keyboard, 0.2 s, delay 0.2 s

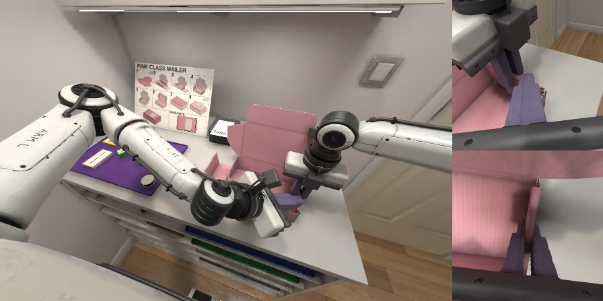R 213 427 239, 0 100 0, 93 0 -36, 9. L 187 370 200, 81 51 27, 31 1 -95, 0. Base. Head 17 43. Camera 452, 0 68 73, 100 0 0

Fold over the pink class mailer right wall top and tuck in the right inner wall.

R> x2
